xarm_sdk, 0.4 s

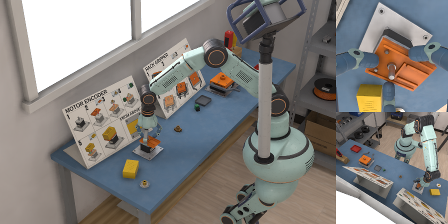R 433 358 76, 1 0 -100, -100 4 -1, 48, tips 0 -27 136, 32 13 138, -32 13 139. Base. Camera -603 1759 1479, 45 -68 -58, -83 -56 1
arm.set_servo_cartesian([432.5, 357.5, 76.3, -179.5, 0.2, -92.2])
arm.set_gripper_position(290)
arm.move_thumb(0.0, -27.1, 135.9)
arm.move_index(32.4, 12.9, 138.4)
arm.move_middle(-32.2, 13.1, 138.6)
base.move(0.0, 0.0, 0.0)

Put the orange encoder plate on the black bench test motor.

arm.set_servo_cartesian([432.6, 357.5, 75.6, -179.5, 0.3, -92.2])
arm.set_gripper_position(340)
arm.move_thumb(0.0, -39.1, 143.9)
arm.move_index(35.4, 17.7, 144.3)
arm.move_middle(-35.3, 18.0, 144.6)
